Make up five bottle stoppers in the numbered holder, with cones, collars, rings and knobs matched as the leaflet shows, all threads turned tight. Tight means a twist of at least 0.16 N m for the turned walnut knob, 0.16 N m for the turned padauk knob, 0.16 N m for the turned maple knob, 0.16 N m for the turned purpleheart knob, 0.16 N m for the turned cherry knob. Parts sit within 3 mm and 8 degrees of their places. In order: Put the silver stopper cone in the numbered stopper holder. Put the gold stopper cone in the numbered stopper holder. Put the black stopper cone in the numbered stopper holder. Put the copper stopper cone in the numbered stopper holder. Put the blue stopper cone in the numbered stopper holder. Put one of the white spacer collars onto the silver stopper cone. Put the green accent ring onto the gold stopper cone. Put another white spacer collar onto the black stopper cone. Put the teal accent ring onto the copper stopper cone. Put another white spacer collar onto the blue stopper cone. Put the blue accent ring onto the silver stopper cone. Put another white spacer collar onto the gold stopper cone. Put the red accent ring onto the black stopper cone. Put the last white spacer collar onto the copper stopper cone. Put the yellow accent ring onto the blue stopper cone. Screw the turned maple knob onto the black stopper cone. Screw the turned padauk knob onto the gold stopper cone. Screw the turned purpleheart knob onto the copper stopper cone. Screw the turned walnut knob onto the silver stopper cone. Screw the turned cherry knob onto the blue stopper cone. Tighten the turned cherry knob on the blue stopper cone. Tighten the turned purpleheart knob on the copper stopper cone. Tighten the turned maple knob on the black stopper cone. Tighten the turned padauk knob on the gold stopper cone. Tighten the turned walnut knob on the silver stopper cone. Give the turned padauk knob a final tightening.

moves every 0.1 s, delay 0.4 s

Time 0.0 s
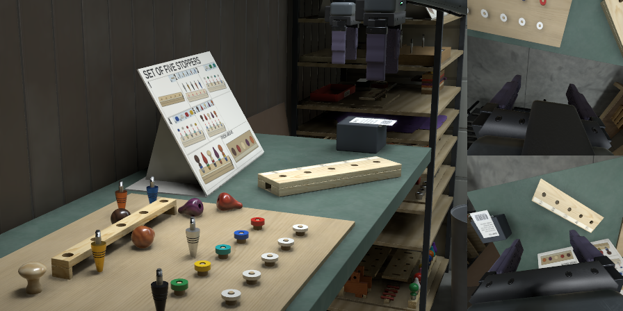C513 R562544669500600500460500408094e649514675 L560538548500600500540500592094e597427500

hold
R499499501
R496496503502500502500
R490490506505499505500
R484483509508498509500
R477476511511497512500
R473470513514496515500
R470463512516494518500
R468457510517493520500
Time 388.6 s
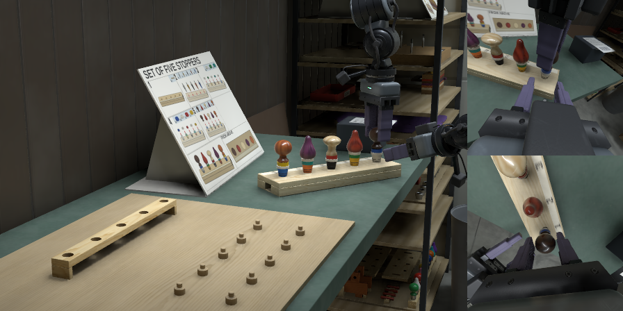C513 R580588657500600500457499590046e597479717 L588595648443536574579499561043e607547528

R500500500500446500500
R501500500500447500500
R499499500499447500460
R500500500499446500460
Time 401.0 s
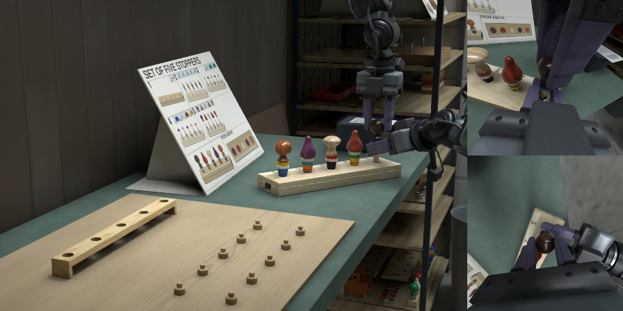C513 R581583657500600500587500450035e604488721 L579594659443536574579500561024e605546537

R500499500500536500500
R499499500500541500500e500500500
R500500500500542500500 L501501499
R499500500500542500500
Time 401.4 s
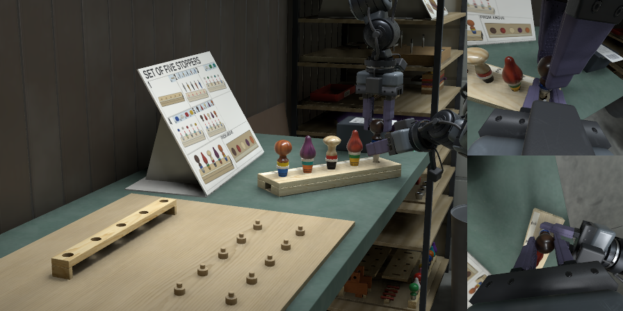C513 R581583657500600500583500444035e604488721 L579594659443536574579501561024e604546537

R499500500500539501500
R499499501500525501500
R499499501500510500500
hold
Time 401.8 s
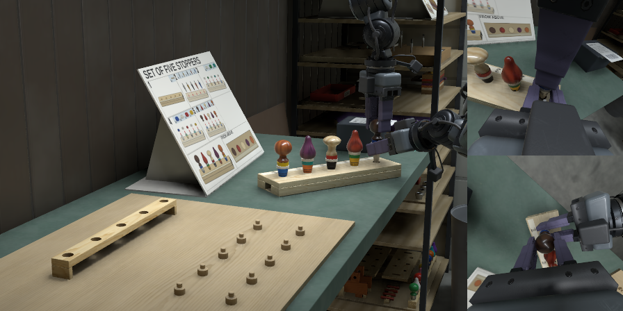C513 R581583657500600500536500407035e604487721 L579594659443536574580500561024e604546537

hold
hold
L500500500500498500519
hold
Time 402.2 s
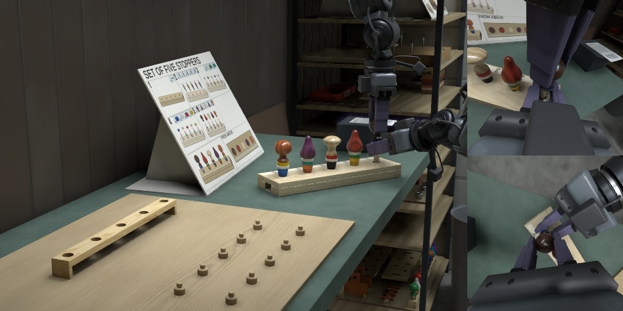C513 R581583657500600499508499400035e605489722 L579594659444536574580500560024e604546537

hold
hold
L500500500
hold
L500500499
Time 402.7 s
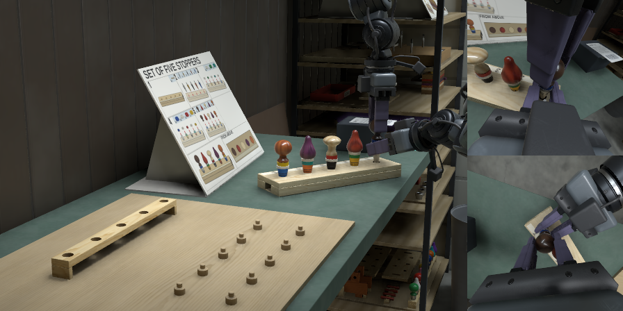C513 R580583657500600499508499400035e605489722 L579594659443536574579500561026e604546537

L505500493
L510500487
R501500499 L515500481e501500485
L517500479
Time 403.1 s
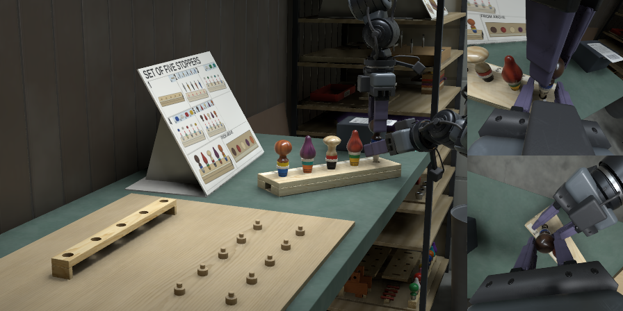C513 R580583657500600500507500400035e605489722 L579595659442536573579500562043e605546537

L514500481
L510500487
L505500494
L502500498
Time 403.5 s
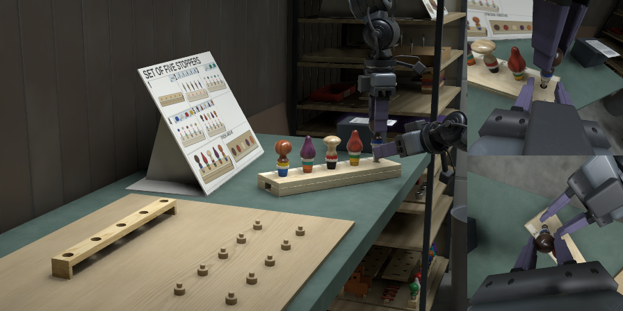C513 R580583657500600500507500400035e605489722 L584595652442536573579500562043e606547533

hold
hold
R500506500 L499500500
R501513500500500500511e499504497
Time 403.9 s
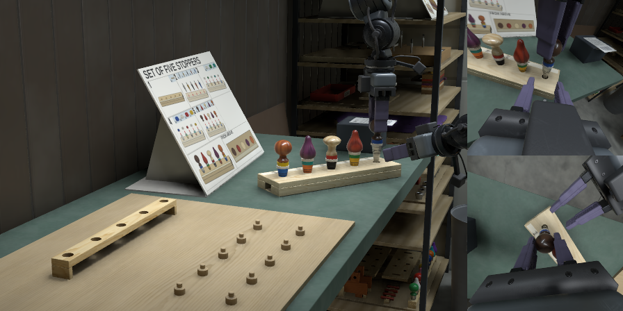C513 R580583657500600500507500400035e605489721 L588594647442536573579500562043e607547528

R501513500
R500510500
hold
hold
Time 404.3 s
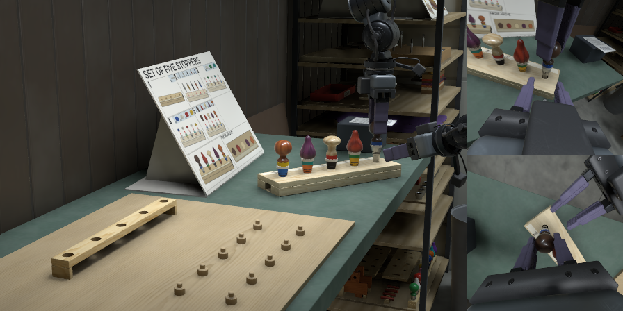C513 R581585657500600500507500400035e605490721 L588594647442536573579500562043e608547528

R500500501
hold
hold
hold
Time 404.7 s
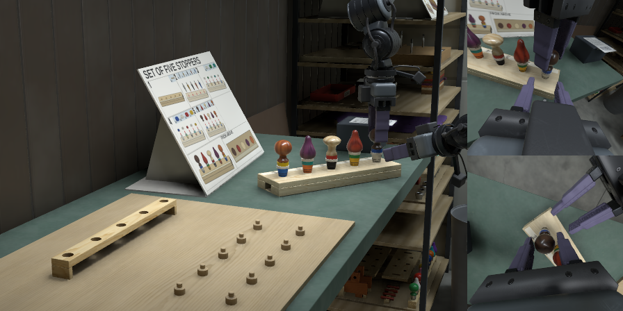C513 R581588657500600500507500400046e605491721 L588594647442536573579500562043e608547528

R500490500 L502494493
R500479500 L504487484
R500468502e494469504 L506480474
R501460508500500500540e495454507 L508475468500500500540
R503458521501500500540e508454515 L508473467500500500540
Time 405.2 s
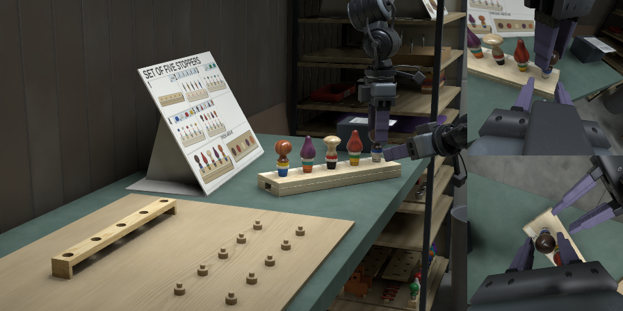C513 R581588657500600500507500400046e605491721 L588594647442536573579500562043e608547528

R506461531500500499540e522460521 L508475469500500500540
R507466533500500499540e531471524 L506481477500500501540e500494484
R506472531e531477520 L504487485501500501540e499494486
R504479524e523479514 L502493492
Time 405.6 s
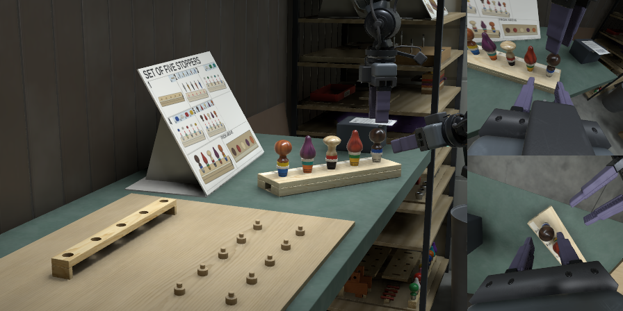C513 R581575659499600500507500400046e604478723 L590586637442536573579500562043e607544517

R502486515e515487508 L501499497500500500500
R502494508e507495503 L500500500
hold
hold
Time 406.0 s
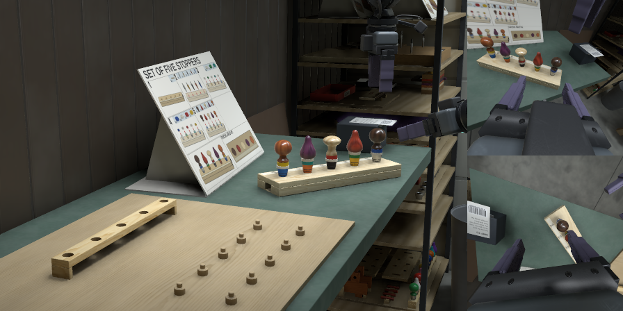C513 R584559673500600500507500400086e616464733 L593577626442536573579501562083e606540507

R500500500
hold
hold
hold
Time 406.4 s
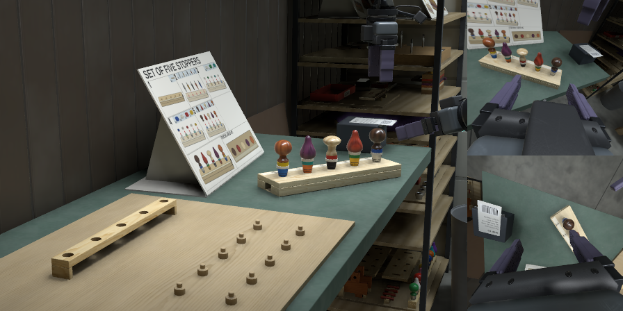C513 R584556677500600500507500400093e620461735 L593577625442536573579501561094e606540506

R499500499500493500500 L495505504500500500460
R498501497500485500500 L490510508500500500460
R497503496500477500500 L484514512500500500460
R496504495500469500460 L480518514
R495505494500461500460e491497496 L476522517500500500464
R495505493500455500460e490497495 L474523519
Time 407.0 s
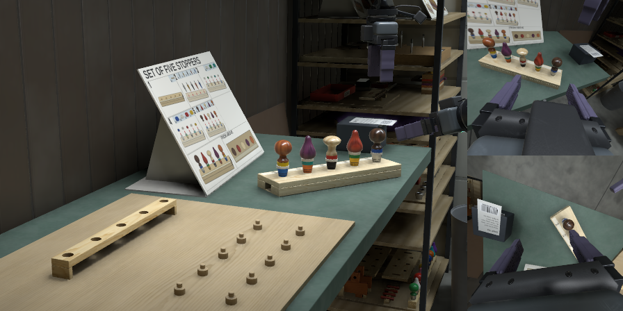C513 R584556677500600500511500401093e620461735 L593578626442536573579500562094e606540507

R495506492500452501500e489498493 L477521518
R495507491500450500463e489500494 L481518514
R494506491500450500500e488500492 L486514510
R494506491500450500500e488497492 L490509507
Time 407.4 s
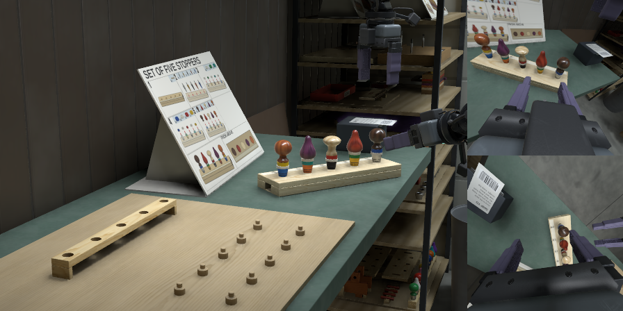C513 R583557674500600500555500416093e616461733 L584586632442536573579501562050e603541513

R494506492500450500500e489496493 L495504503
R494506492500450500500e489499492
R495507491500450500500e489498492
R495507492500449500500e489497491 L500500500
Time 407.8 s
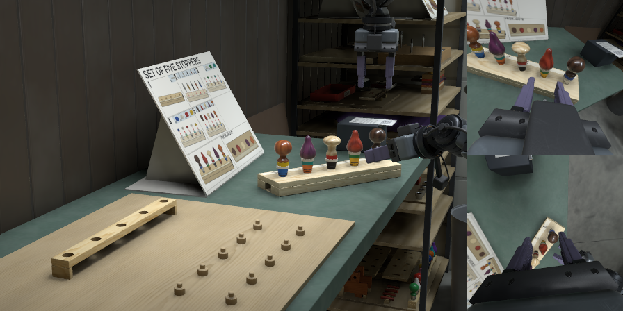C513 R580560671500600500597500477046e611461729 L575594639442536573579500562043e600542520

R495506492500449500500e490497492
R495506492499450500500e490498490
R494506491499450500500
R494506492500450500500
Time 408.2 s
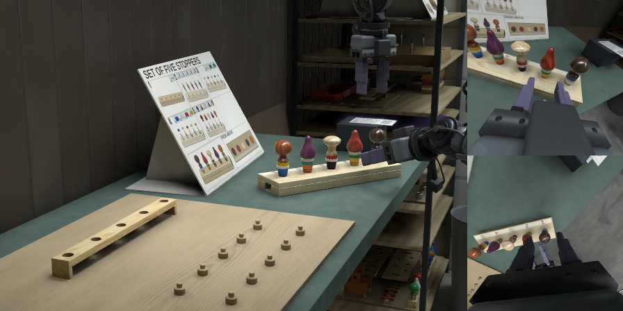C513 R578563667500600500586500551045e605459725 L574595640442536573579500562043e600542521

R495506492500450501500
R495507492500450501500
R495507492500450500500e492507492
R495506491500450500500e492505492
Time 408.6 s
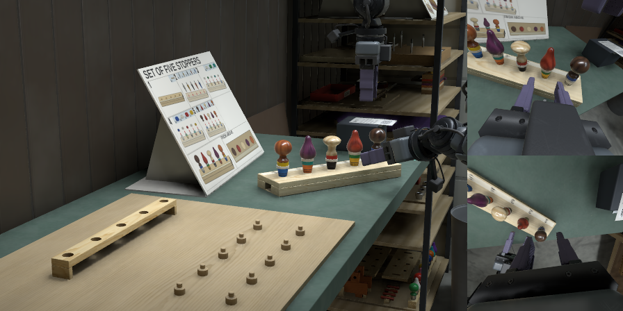C513 R575566663500600500525500597045e601458721 L574595640442536573579500562043e600542521

R494506491500450500500e491500490
R494506492500450500500e493504493
R495506492500450500500e494505494
R495507492500450500500
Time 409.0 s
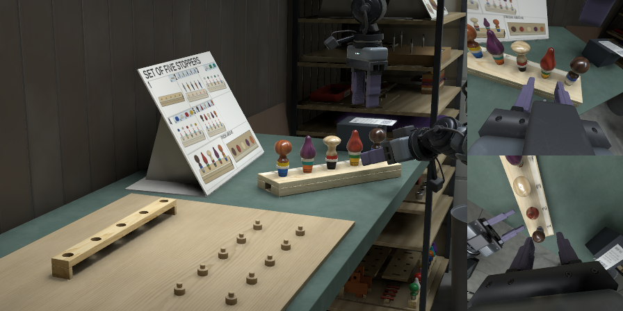C513 R573569660500600500450500587045e596460717 L574595640442536573579500562043e600542521

R495507492500450500500
R494506491499450500500e494506492
R494506492500451500500e494507492
R495506493500454500500e493500490
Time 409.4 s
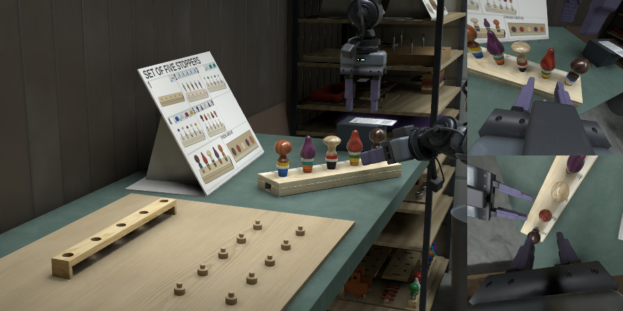C513 R570572656500600500404500528045e593461713 L574595640442536573579500562043e600542521

R496504493500460500500e493497489
R497504495500468500500e494497490
R498505496500478500500e495498492
R498505497500487500500
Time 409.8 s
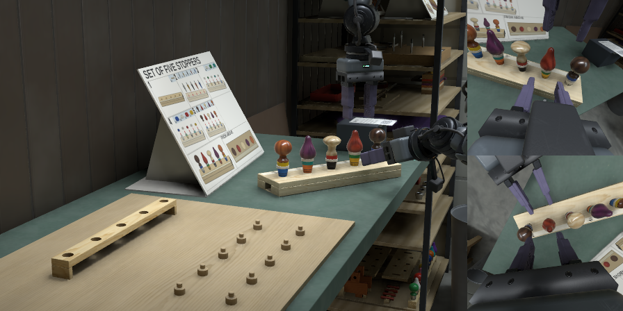C513 R568575652500600500411500454045e590462708 L574595640442536573579500562043e600542521

R500504499500494500500
R500501500
hold
hold
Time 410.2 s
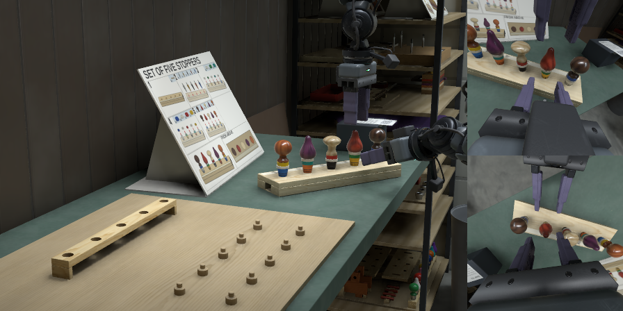C513 R566577650500600500444500417045e587461704 L574595640442536573579500562043e600542521

R500506500
R500513501
R500517500
R500518500
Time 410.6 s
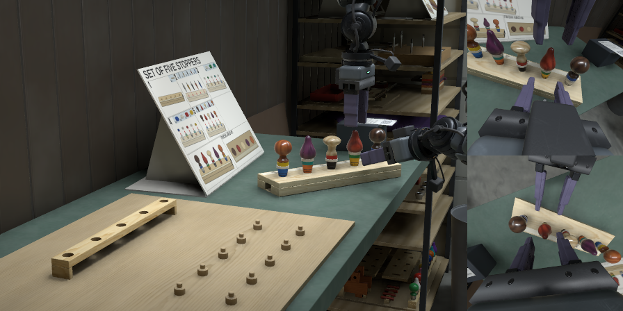C513 R566578650500600500449500414045e586461703 L574595640442536573579500562043e600542521

R500519500
R500518500500500500460
R500516500500500500460
R500512500500500500460
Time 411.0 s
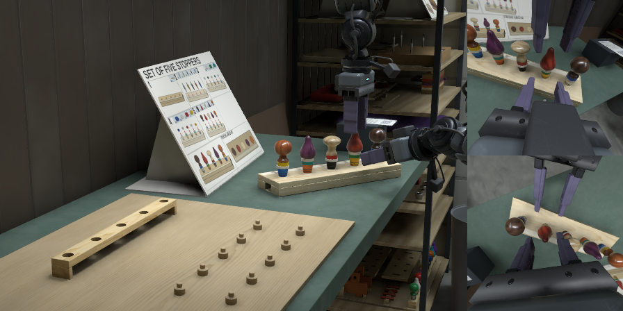C513 R566582650500600500449500414045e586465703 L574595640442536573579500562043e600542521

R500507500
R500502500500500500461
hold
hold
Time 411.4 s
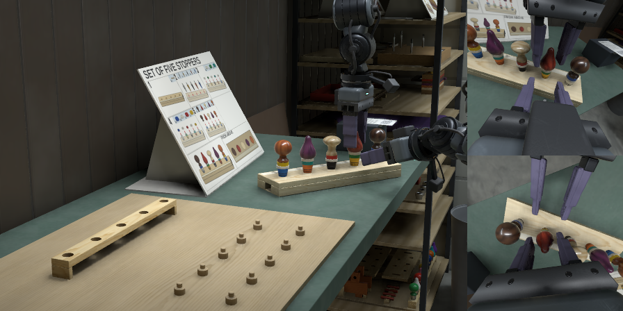C513 R566590650500600500449500414045e585470701 L574595640442536573579500562043e600542521

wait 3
R500502500500523500500
R500503500500545500500
R500503500500547500500
R500503500500541500500
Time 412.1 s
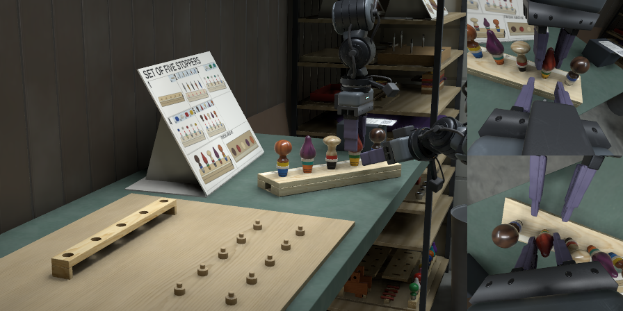C513 R566592650500600500449500414033e585471700 L574595640442536573579500562043e600542521

R500503500500539501500
R500502500500537501500
R500497500500523500500
R500491500 L499500501
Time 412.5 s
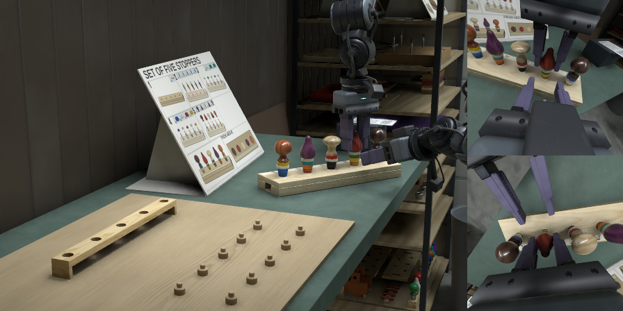C513 R566592650501600500410501455033e586476703 L574595640442536573579500562043e600542521

R500487500500502500500 L496500506
R500487501 L492500511
R500492500 L489500513500501500500
L488500514e491497512
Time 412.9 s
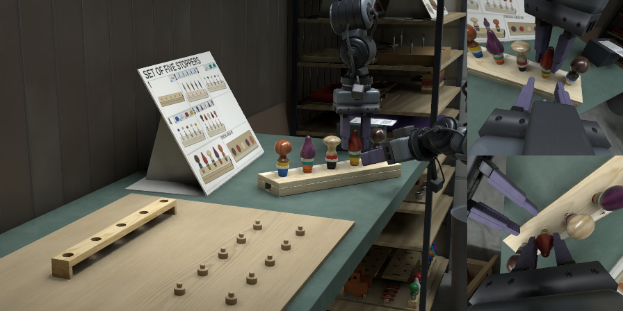C513 R566591650500600500400500496033e588479706 L574595640442536573579500562043e600542521

L488500514
L489500514
L491500512
L493500509500500499460
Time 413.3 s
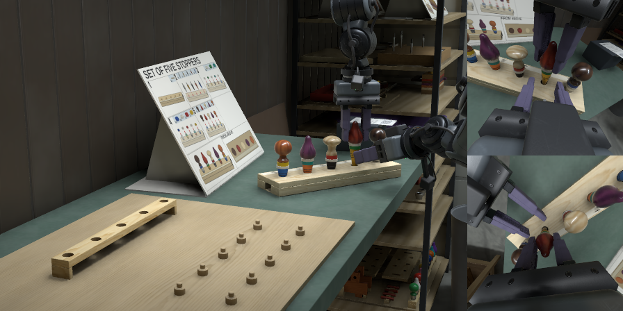C513 R566587650500600500400500497033e589476707 L570595645443536574579500561043e598542524

L496500505500500499460
L499500502500500500460
L500500500
L500500500500500500468
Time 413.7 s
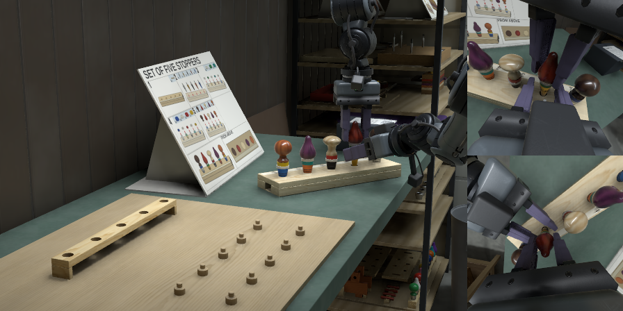C513 R566587650500600500400500497033e589476707 L566595651443536574579500561043e596542529

hold
hold
hold
hold
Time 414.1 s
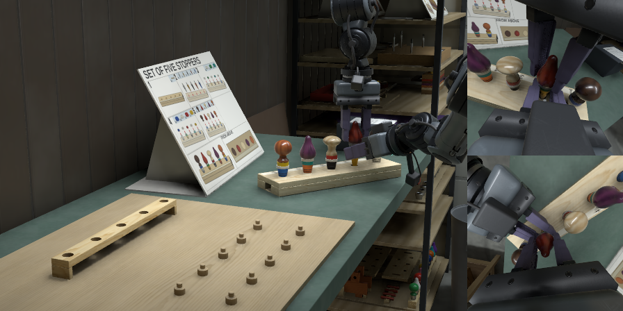C513 R566587650500600500400500497033e589476707 L565595652443536574579500561024e596542530

hold
R500499500500516500500e501502501
R500499500500533500500
R499499500500540500500
R500500500500540500500
R500500500500540500500
R500499500500538500500e503505503
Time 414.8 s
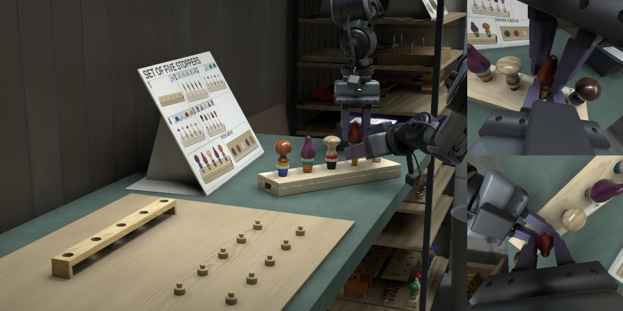C513 R566587650500600500401500513033e589477707 L565595652444536574580500560024e596541530

R499499500500524500500
hold
R500500500
hold
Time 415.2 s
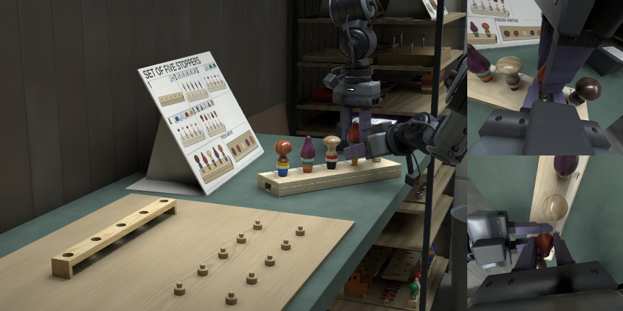C513 R566587650500600500425500567033e591481709 L565595652444536574580500560024e595541530

R500500500500503501500
R500500500500518501500
R500499500500533500500
R500499500500540500500
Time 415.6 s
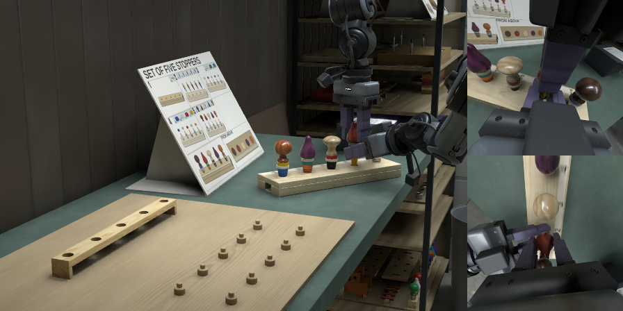C513 R566587650501600500435500576033e591482709 L565595652443536574579500561023e596542530

R500500499500542500500
R500500500500542500500
R500500500500539500500
R500500500500525500500
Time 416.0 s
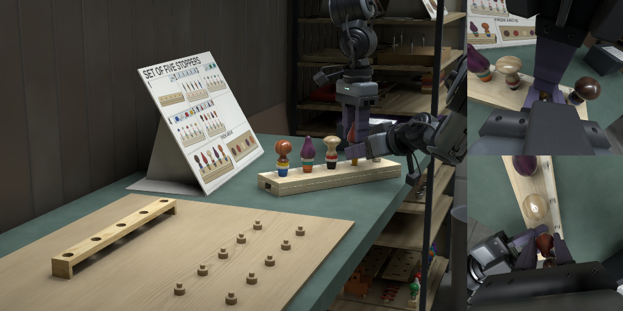C513 R566587650500600500464500593034e592483710 L565595652444536575580500560023e596541530

hold
hold
hold
L499500500500499500520
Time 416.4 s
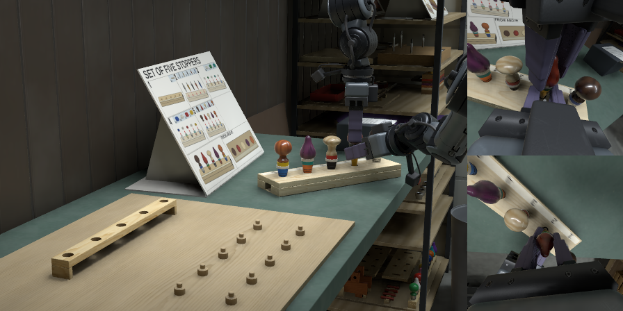C513 R566587650500600500521500598034e594487711 L565595652444536575580500560023e595541530

hold
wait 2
L500499500
hold
L503501496
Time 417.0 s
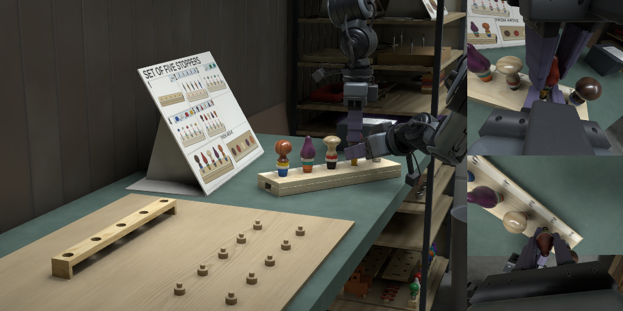C513 R566587650500600500524500597034e594488711 L565595652444536574580500560022e596541530

L508501490
L513500483
L517500479
L516501479e504499484
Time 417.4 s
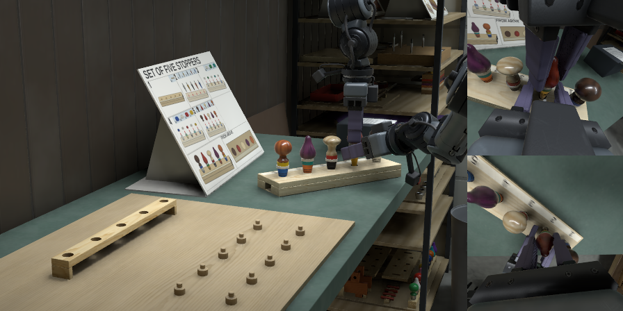C513 R566587650500600500524500597034e594488711 L565595652443536574579500561042e596542530

L512500484
L507499491
L504500496
hold
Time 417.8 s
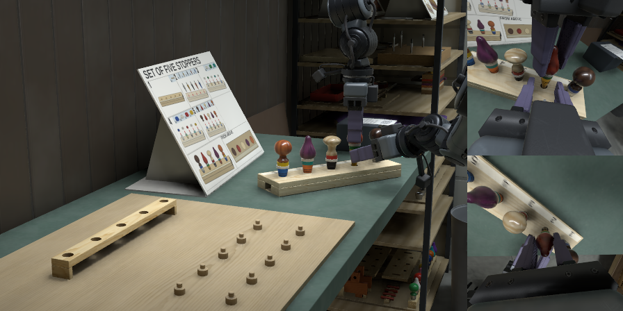C513 R566587650500600500524500597034e594488711 L570595645443536574579500561042e598542524

hold
hold
R500506500e498500497
R500513499500500499511
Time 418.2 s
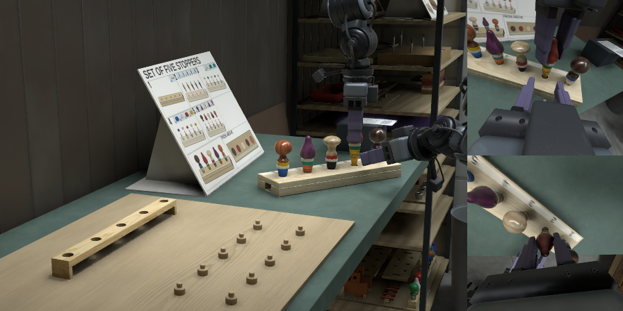C513 R566587650500600500524500597034e594488711 L574595640443536574579500561042e599541520

R500513500
R501510500
hold
hold
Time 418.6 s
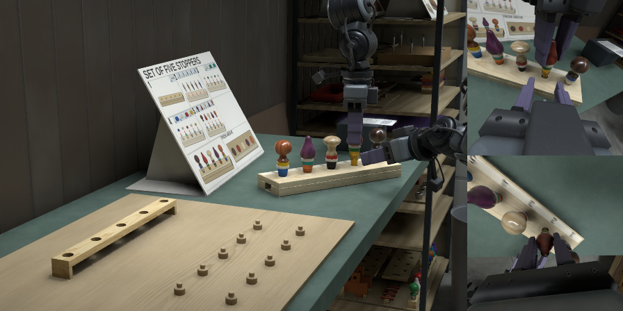C513 R566589650500600500524500597034e594488710 L574595640443536574579500561042e599541520

R500501500
hold
hold
hold
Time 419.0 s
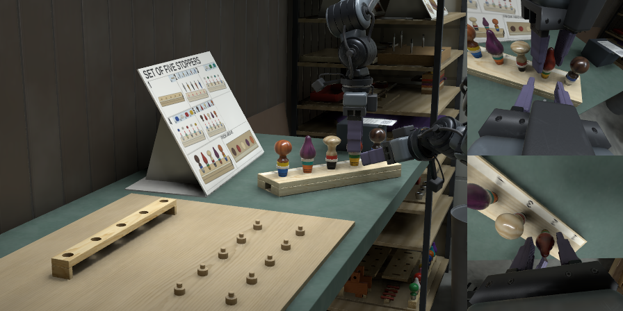C513 R566592650500600500524500597045e594490709 L574595640443536574579500561042e599541520

R500490500 L501494493
R500479500 L504487484
R499467502 L506481474
R501460508500500500540e502470513 L508475468500500500540
R504458520500500500540e507458519 L508473466500500500540
R506461531500500500540e517461526 L507475469500500500540
